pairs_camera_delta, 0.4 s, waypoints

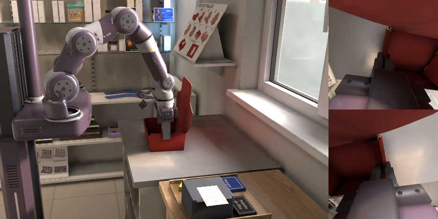R 8 103 1382, 4 94 33, 14 32 -94, 16. L -19 49 1569, 3 95 32, 15 31 -94, 9. Base. Camera 598, 1 -95 -31

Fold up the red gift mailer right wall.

R: position x=+1 y=+3 z=-2 rotation rx=-0.7 ry=+0.0 rz=+0.0 grip=-8 | L: position x=-1 y=+4 z=+2 rotation rx=-0.1 ry=+0.5 rz=+0.2 grip=+21 | base forward=+0 left=+0 turn_left=+0.0
